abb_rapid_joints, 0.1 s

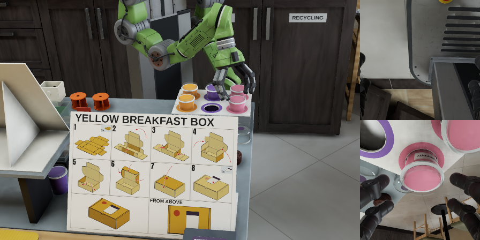R joints -17 -14 67 80 113 144 54, 529 -102 901, 40 -6 -91, 15 99 1, 72, tips 19 -44 146, 18 44 146, -18 44 147, -18 -43 146. L joints -8 -40 2 96 157 87 -108, 77 189 469, -25 0 -97, 0 -100 0, 126, tips 18 74 147, 18 -74 147, -18 -74 147, -18 74 147. Torso joints 599. Base. Camera 1596 -1004 1604, -73 47 -50, 56 83 -5
T_ROB_R: MoveAbsJ [-17.4,-13.8,67.0,79.6,112.6,143.7,53.9], vmax, fine, tool0;
T_ROB_R: g_MoveTo 71.6;
T_ROB_R: Set_thumb [18.7,-43.9,146.2];
T_ROB_R: Set_index [18.4,43.8,146.3];
T_ROB_R: Set_middle [-18.4,43.7,146.6];
T_ROB_R: Set_ring [-18.4,-43.5,146.3];
T_ROB_L: MoveAbsJ [-7.9,-39.9,2.2,96.5,156.7,87.0,-108.1], vmax, fine, tool0;
T_ROB_L: g_MoveTo 126.1;
T_ROB_L: Set_thumb [18.4,74.0,146.6];
T_ROB_L: Set_index [18.4,-74.1,146.5];
T_ROB_L: Set_middle [-18.4,-74.1,146.5];
T_ROB_L: Set_ring [-18.4,74.1,146.5];
Set_torso [599.0];
Set_base [0.0,0.0,0.0];

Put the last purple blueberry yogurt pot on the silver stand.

T_ROB_R: MoveAbsJ [-15.4,-13.8,69.4,78.7,109.2,145.7,53.6], vmax, fine, tool0;
T_ROB_R: g_MoveTo 71.7;
T_ROB_R: Set_thumb [18.7,-44.0,146.2];
T_ROB_R: Set_index [18.4,44.1,146.3];
T_ROB_R: Set_middle [-18.4,43.4,146.6];
T_ROB_R: Set_ring [-18.4,-44.3,146.1];
T_ROB_L: MoveAbsJ [-8.1,-39.9,2.2,96.5,156.7,87.0,-108.0], vmax, fine, tool0;
Set_base [0.1,0.0,0.0];
